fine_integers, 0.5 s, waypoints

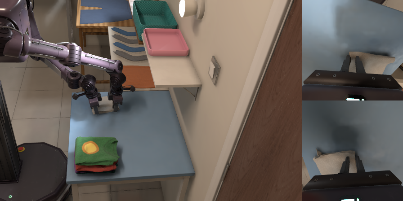R 541 2 14, -6 4 -100, 15 -99 -5, 18. L 436 -16 17, 17 7 -98, -15 99 5, 17. Base. Camera 440 -1365 1203, 17 76 -63, 99 -14 9
54051,167,1434,-30821,-2395,867,1841,43619,-1626,1667,-2132,29577,934,1708,0,0,0

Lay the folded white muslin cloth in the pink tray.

53847,798,1340,-30828,-2399,895,787,43526,-959,1491,-2154,29606,921,451,5,-10,4
